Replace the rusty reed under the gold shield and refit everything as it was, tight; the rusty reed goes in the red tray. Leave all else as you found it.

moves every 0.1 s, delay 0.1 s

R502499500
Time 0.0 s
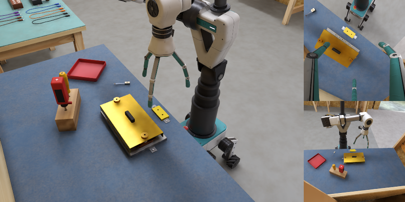C542 R509644428500600500561500421175t500404700i583548700m417548700e474586512

R502498500
R502494500e498505497
R502488500e498505496
R503482501e499503496
R503477501500500501500e501498496
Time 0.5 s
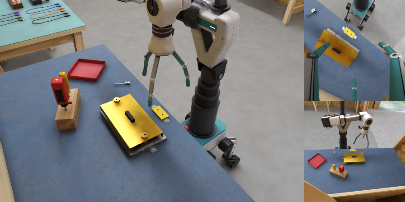C542 R509642428500600500561500421175t500404700i583548700m417548700e474586512

R502473500e503492497
R501468500e505487498
R502466500e506484498
R502467500e505483498
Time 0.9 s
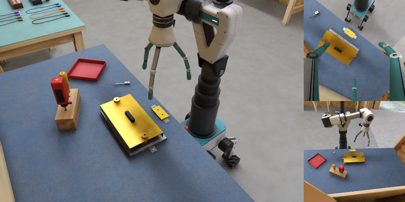C542 R509634428500600500561500421175t500404700i583548700m417548700e475584511

R501468500e505482499
R501470500e505480499
R502470500e505480499
R501472499e504480499
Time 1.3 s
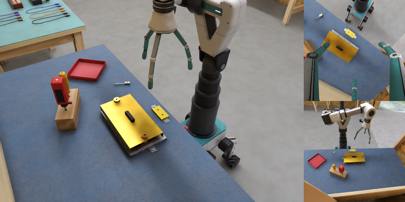C542 R509624429500600500561500421175t500404700i583548700m417548700e477577510

R502470499e504479499
R501470499e504478499
R501470500e503478499
R501471500e502478499
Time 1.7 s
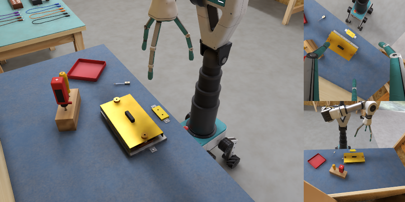C542 R509614428500600500561500421175t500404700i583548700m417548700e478570510

R501471500e502478499
R502470499e503477498
R502470499500500500500e502478498
R502468499e503477498
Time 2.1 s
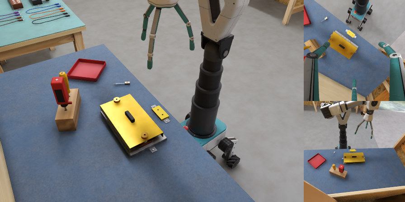C542 R509604428500600500561500421175t500404700i583548700m417548700e479561510

R502470500e502478498
R501471500e502479498
R501474500e501481498
R501474500e501481498
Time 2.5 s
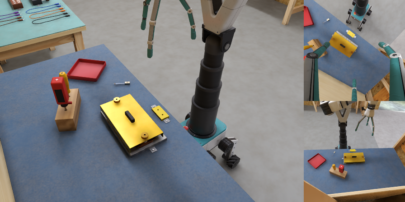C542 R509596428500600500561500421175t500404700i583548700m417548700e480556509

R502475500e501482497
R502474500e501481497
R502475500e501482497
R502475499e501482497
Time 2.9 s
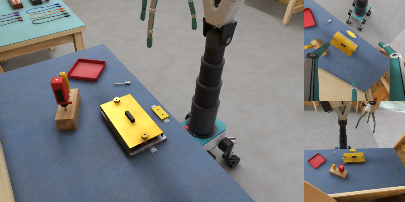C542 R509588428500600500561500421175t500404700i583548700m417548700e480549509

R502475500e501483497
R502475500e501484496
R502478500e500486497
R502483500e499489497
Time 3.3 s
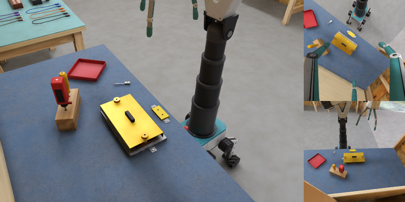C542 R509580428500600500561500421175t500404700i583548700m417548700e480544508

R502488500e500494497
hold
hold
hold
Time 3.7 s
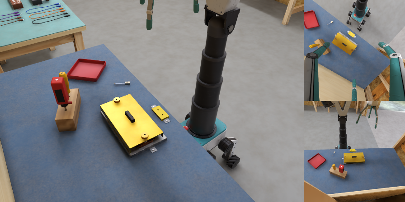C542 R509575428500600500561500421175t500404700i583548700m417548700e480541507

hold
B504507500
B510519500
B518534499
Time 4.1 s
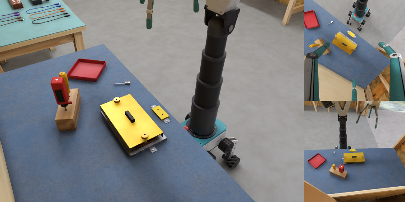C542 R509575428500600499561500421175t500404700i583548700m417548700e480541506

B524545499
B527551499
B527551499
B524545499
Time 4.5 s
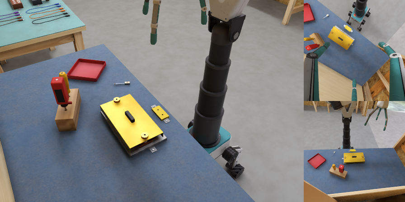C542 R513576405500600500561500421175t500404700i583548700m417548700e486540486

B519534500
B512519500
hold
hold
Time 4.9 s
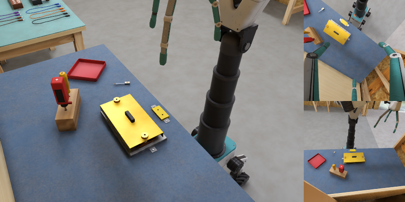C542 R516576388499600501561501421175t500404700i583548700m417548700e486541471

hold
hold
hold
hold
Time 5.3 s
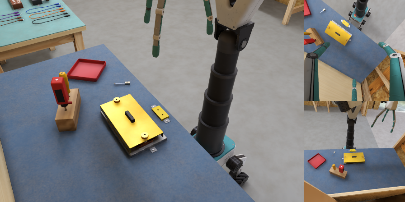C542 R513575394500600500561500420175t500404700i583548700m417548700e485541472

hold
hold
hold
hold
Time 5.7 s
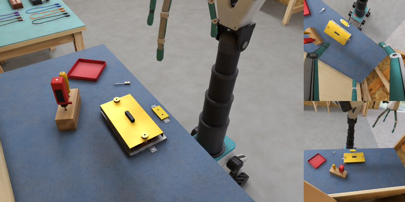C542 R515575391500600500561500421175t500404700i583548700m417548700e486541470

R501499501 B500500500
hold
hold
hold
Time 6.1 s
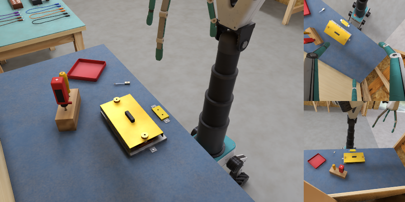C542 R514575392500600500561500421175t500404700i583548700m417548700e486541471

hold
hold
R503498500
R504498500
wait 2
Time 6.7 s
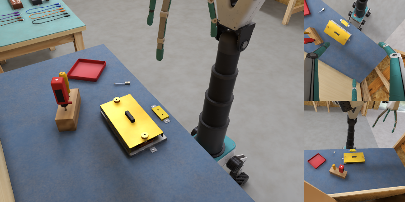C542 R515575392500600500561500421175t500404700i583548700m417548700e486541470

hold
R501503501500503500500t500502500i498499500m502499500e498499502
R500508501500507500500t500508500i493496500m507496500e495497506
R498516503500513500500t500512500i490494500m510494500e491496510
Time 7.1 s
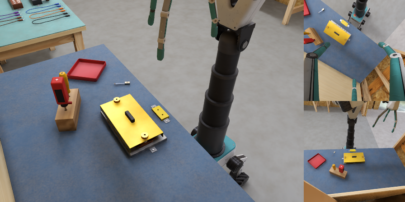C542 R515575392500600500560500420175t500406700i581547700m419547700e486541470

R497523504500518500500t500511500i490495500m510495500e488494514
R495532506500524500500t500511500i491495500m509495500e485493518
R494538507500529500500t500511500i491495500m509495500e485490520
R492542508500533500500t500511500i491494500m509494500e484497519
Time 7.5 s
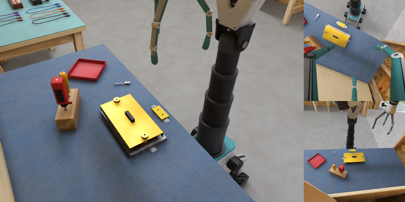C542 R513583393500600500542500409144t500422700i568539700m432539700e483539474

R492544508500535500500t500511500i491494500m509494500e485505516
R492546509500535500500t500511500i491494500m510494500
R492546508500535500500t500511500i490495500m510495500
R492546508500535500500t500511500i490495500m510495500
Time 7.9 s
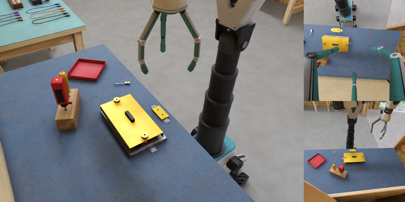C542 R510598396499600500505500400114t500438700i555532700m445531700e478539480

R492545508500536500500t500511500i490495500m510494500
R492546509500536500500t500511500i490494500m510494500
R492546508500536500500t500512500i490494500m510494500
R492546508500535500500t500512500i490494500m510494500
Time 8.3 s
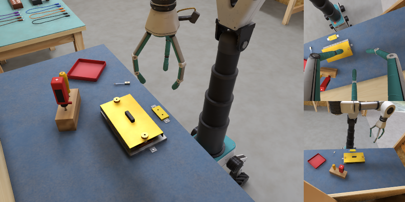C542 R507615399500600501461500408080t500455700i541524700m460523700e473547484

R492546508500535500500t500512500i490494500m511494500
R492545508499535500500t500505500i489494500m511494500
R492545509499535500500t500506500i495497500m505497500
R492545509500536500500t500501500i499499500
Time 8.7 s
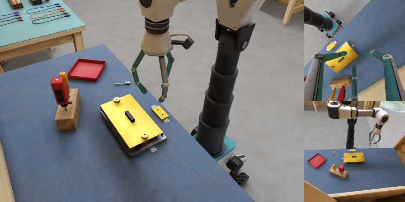C542 R504628401500600500432500426055t500465700i529517700m472517700e471553486

R492546509500536500500t500512498i488493497m512493497
R492546508500536500500t500502500i498499500m502499500
R492546508500535500500t500499500
R492546508500535500500m495503501
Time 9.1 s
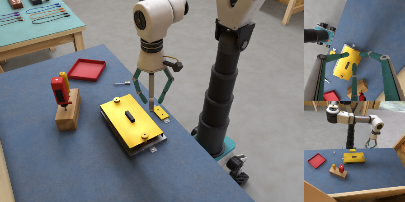C542 R501643404500600500409501458042t500472699i524514699m477513699e469562489

R492545508500535500500
R492546508500536501500
R492545508500536501500
R492545508500535501500
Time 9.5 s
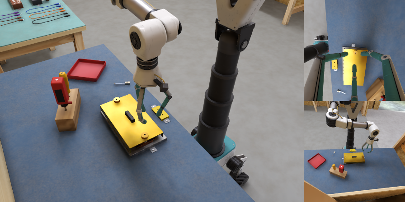C542 R498660407501600501400501502048t500469699i527515700m474515700e468573493

R493543508500533500500
R495539506499530500500e501523507
R497533504499525500500
R499525502499519501500
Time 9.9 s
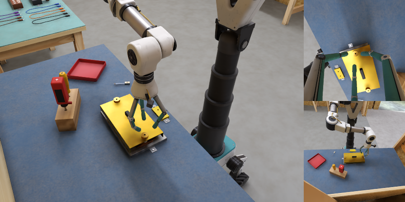C542 R495672409501600500405501533048t500469699i527515700m474515700e468580495

R501517501500514501500
R501510500
R502504500500504500500
hold
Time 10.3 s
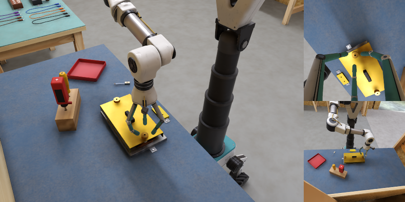C542 R495678409500600500411500547048t500469699i527515700m474515700e469584495

hold
R501499500
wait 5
R501499500
hold
hold
R500504499500505500500
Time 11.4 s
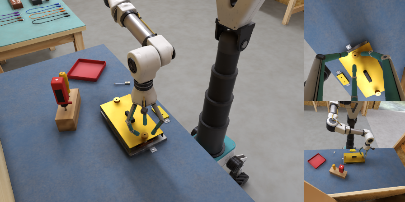C542 R495678409500600500412500547048t500469699i527515700m474515700e469584495

R500509499500510500500
R500514499500514500500
R500515500500515501500
R501515500500514501500
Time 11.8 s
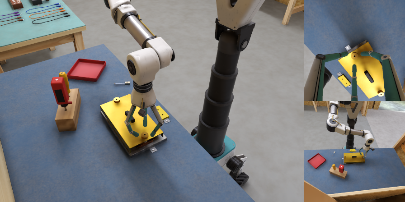C542 R494680409501600500416501554048t500469699i527515700m474515700e470586495

R501513500500513501500
R502509500
R502505500500505500500
hold
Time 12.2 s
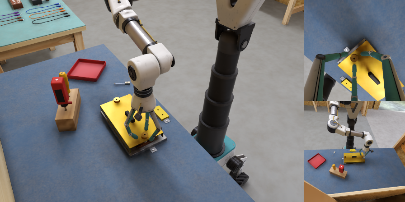C542 R494685409500600500425500566048t500469699i527515700m474515700e471590495

hold
hold
R501499500500498500500t500502500i497498500m502499500
R501499500500496500500t500505500i495497500m504497500
R501499500500495500500i495497500m504497500
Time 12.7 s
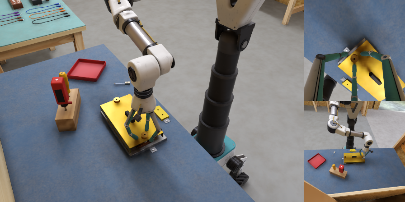C542 R494685409500600500425500567047t500470699i526515700m474515700e471590495

R501499500500495500500t500505500i495497500m504498500
R501499500500495500500t500505500i495497500m504498500
R501499500500494501500t500505500i495497500m504498500
R501499500500494501500t500505500i495497500m504498500
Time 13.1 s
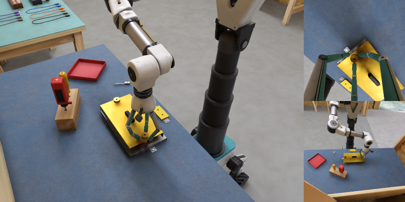C542 R494685409500600500422500562033t500477699i519511700m480512699e471590495

R502499500500494500500t500504500i495497500m504498500e499495498
R502499500500494500500t500504500i495497500m504498500
R502499500500491500500t500501500i498499499m501500500
R502499500500472500500t500510496i486491494m513493495
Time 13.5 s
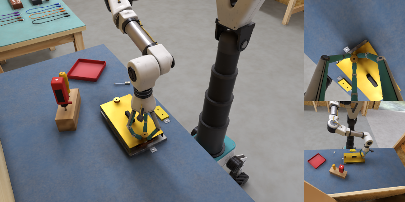C542 R494685409500600500418500557024t500482700i515509701m483510700e471589495

R502499500500451500500t500520492i474484487m525485489
R502498500500433500500t500527489i465478482m534481484e499488494
R502498500500425500500t500523491i471479485m529483486
R501498500500423500500t500517494i478482489m523487490e498483495
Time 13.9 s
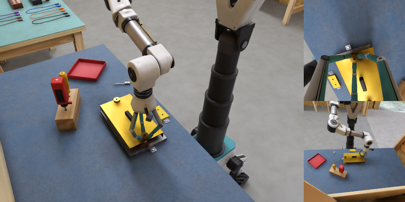C542 R494686409500600500400500508020t500484698i512510699m485509699e470585494

R501498501500422500500
R501498500500422500500
R501498500500421500500t500518494e499485496
R501498500500421501500
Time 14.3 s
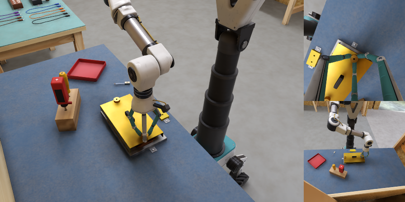C542 R494686409500600500422500438021t500483698i513509699m486509699e470582493

R501498500500421501500
R501498500500422501500t500521493i474481487m525485489e500488496
R500498500500422500500t500524491i471479485m528483487
R500498500500422500500t500526490i468477483m531481485
